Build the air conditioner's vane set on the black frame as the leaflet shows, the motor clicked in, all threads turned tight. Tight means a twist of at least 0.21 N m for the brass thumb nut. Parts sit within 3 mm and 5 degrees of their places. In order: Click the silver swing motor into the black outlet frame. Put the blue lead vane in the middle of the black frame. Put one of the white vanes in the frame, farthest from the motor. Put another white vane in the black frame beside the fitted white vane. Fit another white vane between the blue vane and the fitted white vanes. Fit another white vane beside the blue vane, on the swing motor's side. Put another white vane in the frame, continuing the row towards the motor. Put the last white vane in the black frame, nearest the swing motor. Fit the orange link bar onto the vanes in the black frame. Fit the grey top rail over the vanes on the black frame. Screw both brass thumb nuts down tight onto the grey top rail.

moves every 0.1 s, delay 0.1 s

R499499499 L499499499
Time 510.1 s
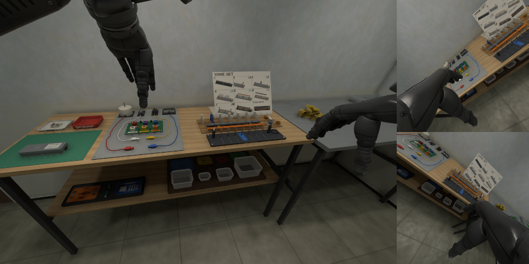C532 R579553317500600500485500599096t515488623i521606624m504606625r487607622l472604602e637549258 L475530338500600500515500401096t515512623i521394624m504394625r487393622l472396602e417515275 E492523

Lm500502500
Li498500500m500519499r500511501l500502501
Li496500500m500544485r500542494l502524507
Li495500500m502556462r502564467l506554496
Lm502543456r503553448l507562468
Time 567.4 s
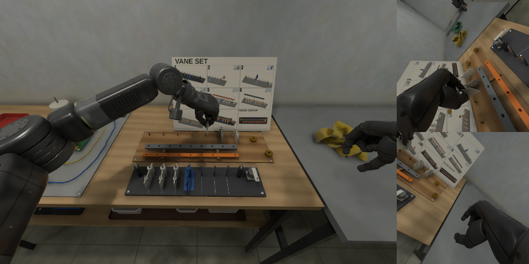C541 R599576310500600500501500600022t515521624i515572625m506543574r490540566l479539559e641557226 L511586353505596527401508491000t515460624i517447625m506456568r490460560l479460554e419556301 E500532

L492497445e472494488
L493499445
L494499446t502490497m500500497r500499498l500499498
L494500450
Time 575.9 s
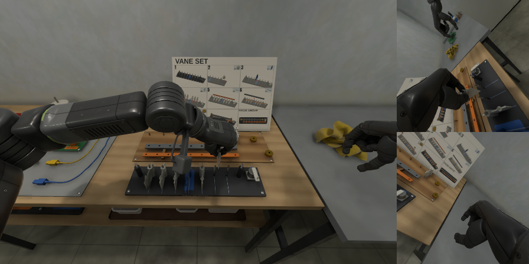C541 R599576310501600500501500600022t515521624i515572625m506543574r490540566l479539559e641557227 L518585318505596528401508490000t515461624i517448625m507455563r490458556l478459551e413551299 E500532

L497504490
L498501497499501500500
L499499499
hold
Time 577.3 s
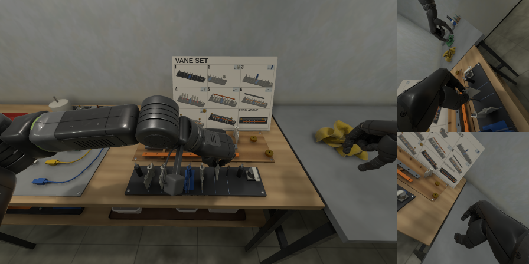C541 R599575310501600500501500600022t515521624i515572625m506543574r490540566l479539559e641557227 L517588314508596527401510492000t515461624i517448625m507455563r490458556l478459551e412553298 E500532

L499502499
hold
hold
hold
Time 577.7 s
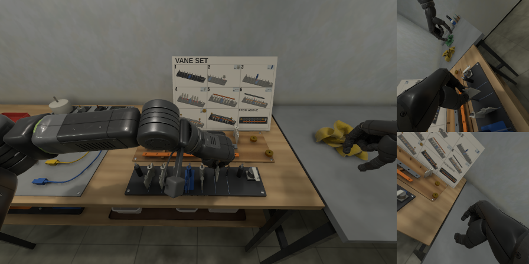C541 R599575310501600500501500600022t515521624i515572625m506543574r490540566l479539559e641557227 L517590314508596527401510492000t515461624i517448625m507455563r490458556l478459551e412554298 E500532

L499506499
L499514500499501499500
L498520500498501499500
L498522500498500499500
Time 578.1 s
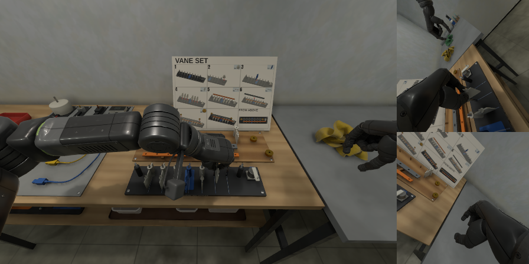C541 R599575310501600500501500600022t515521624i515572625m506543574r490540566l479539559e641557227 L517594315508596526401511493000t515461624i517448625m507455563r490458556l478459551e411557298 E500532

L499519499499500499500
L499513499499500499500t501492497i501508497r500499500
L499506499t500497499i500503499
L499502499t500501500i500499500r500501500
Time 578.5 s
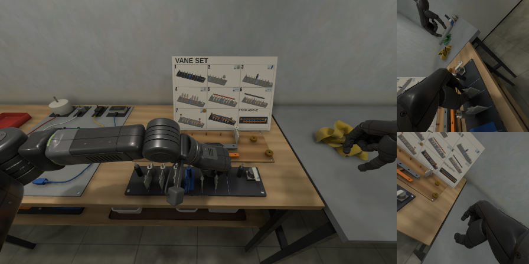C541 R599575310501600500501500600022t515521624i515572625m506543574r490540566l479539559e641557227 L517602315509597523401511492000t515461624i517448625m507455563r490458556l478459551e410562297 E500532

Lt500501500i500499500r500501500
Lt500502500i500498500
Lt500502500i500498500
Lt500505500i499493500m500500502r500500501l500501501
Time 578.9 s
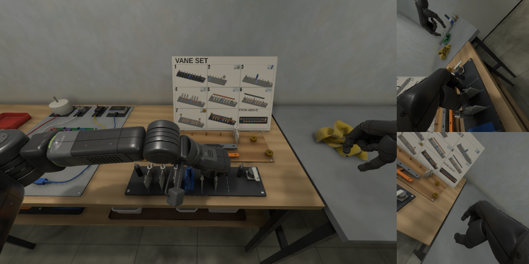C541 R599575310501600500501500600022t515521624i515572625m506543574r490540566l479539559e641557227 L517602315509597523401511492000t515463624i516446626m507455563r490459556l478459551e410562297 E500532

L499498499m500501505r500501502l501502503
L499491499t500502500m500501504r500501506l501502505
L499481500t500501500m500501507r500501504
L502472504
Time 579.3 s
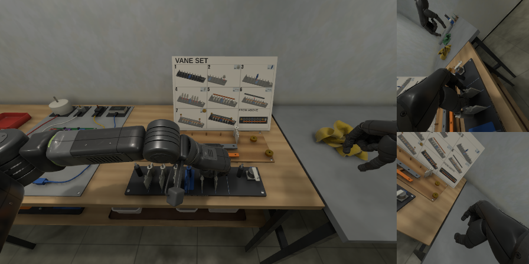C541 R599575310501600500501500600022t515521624i515572625m506543574r490540566l479539559e641557227 L517601315510597523401512492004t515467624i516440626m507456567r490460559l479461554e410561297 E500532

L505468510m499500505r500499504l500500502e509479504
L512478523500500501500
L519491536501500501500m500500502l500500502
L522499542501500501500r500500502l500500502
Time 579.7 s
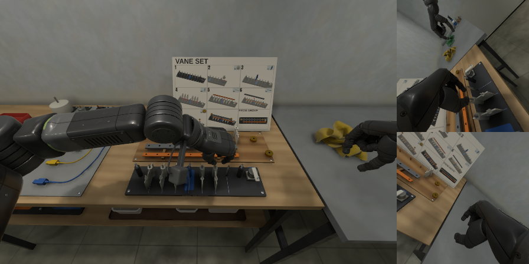C541 R599576310501600500501500600022t515521624i515572625m506543574r490540566l479539559e642557227 L521590323509597524401511493004t515467624i516439626m506457573r490459564l479461557e418555301 E500532

L522500544m500500501
L522500543502499500500r500501501
L523500542502499500500
L523499543502500501500e541499507
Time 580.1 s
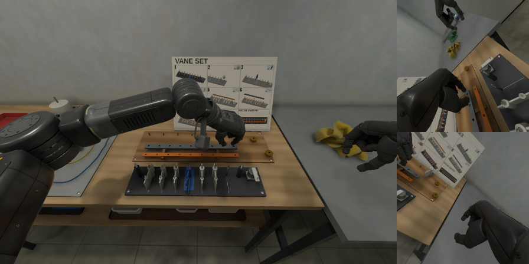C541 R599576310501600500501500600022t515521624i515572625m506543574r490540566l479539559e641557226 L531590341507597525401509492004t515467624i516439626m506457574r490459566l478461559e433556305 E500532

L522500543e543498505
L520502539502499501500
L516504532
L510508520
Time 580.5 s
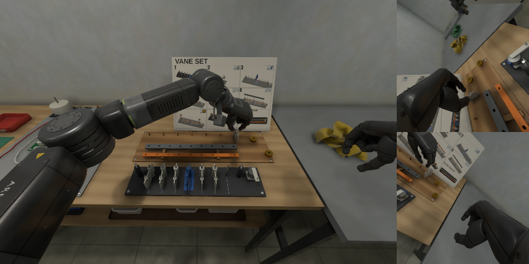C541 R599576310501600500501500600022t515521624i515572625m506543574r490540566l479539559e641557226 L540591359505597526401508492004t515467624i516439626m506457574r490460566l478461559e450556306 E500532

L504511510
L500508503
hold
hold
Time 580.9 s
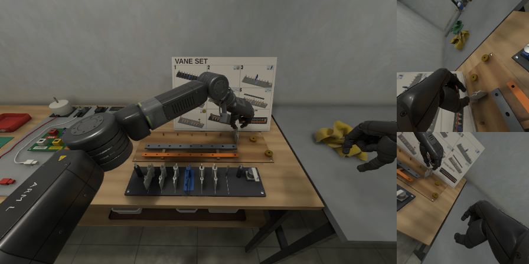C541 R599576310501600500501500600022t515521624i515572625m506543574r490540566l479539559e641557226 L542595364505596526401508492004t515467624i516439626m506457574r490460566l478461559e453558306 E500532

hold
hold
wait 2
L499507498
L499516497500499500500t500498501i500504500
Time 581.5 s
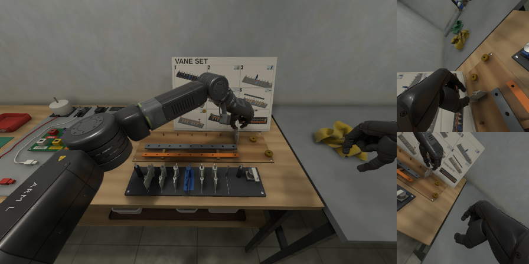C541 R599576310501600500501500600022t515521624i515572625m506543574r490540566l479539559e641557227 L542595364505596527401508492004t515467624i516439626m506457574r490460566l478461559e453559306 E500532

L499519497t500496501i501506500
L499515498t500496500i501506500
L499508499t500494500i501506500
L499502499t500494500i500505500
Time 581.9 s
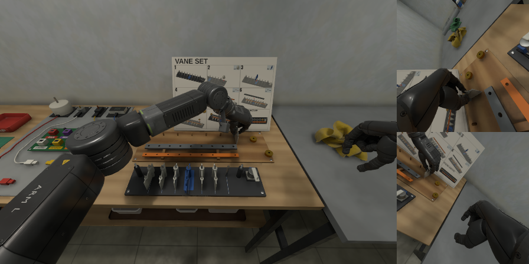C541 R599576310501600500501500600022t515521624i515572625m506543574r490540566l479539559e641557226 L542602363505596526401508491000t515464625i516444626m506457574r490460566l478461559e452562306 E500532

L499499499t500495500i500504499
Lt500498499i500504499
Lt501494497i502508497m500500499r500500499
Lt501490496i502513496m500500497r500500497l501500497
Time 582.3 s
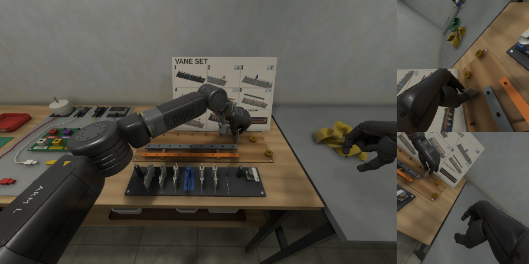C541 R599576310501600500501500600022t515521624i515572625m506543574r490540566l479539559e641557227 L542603363505596527401508491000t515461625i516446626m506457574r490460566l478461559e452563306 E500532

L499497499t501488495i502513495
L499490498m500500497r500500497
L499480498t502488496m500500497r500500497l501499498
L499469498i502511496m500500497l501499498e502481501
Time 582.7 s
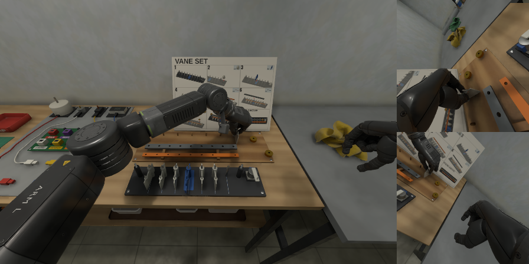C541 R599576310501600500501500600022t515521624i515572625m506543574r490540566l479539559e641557226 L542601363505596527401508491000t515461624i517449625m506457571r490460563l479461556e452561306 E500532

L498462495m500500497r500500497l501499498e500477501
L494466483m500500497r500500497l500500498e488480500
L489475469
L485486460m500500497r500499497l500500498
